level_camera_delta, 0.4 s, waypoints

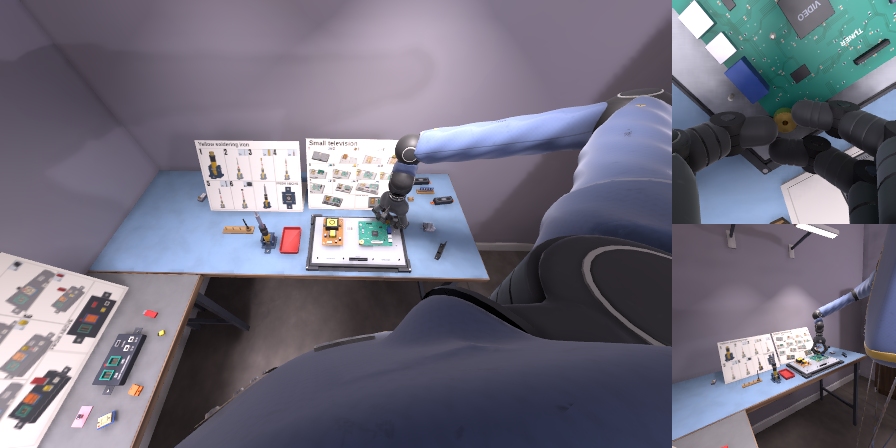R 217 757 553, 3 100 9, -74 -3 67, 1, tips 0 -16 158, 15 15 160, -15 -1 155. Base. Head -22 54. Camera 1577, 0 81 58, 100 0 0

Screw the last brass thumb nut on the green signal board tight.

R500498500500500500512t500494500i500507499m500512501 B500500500
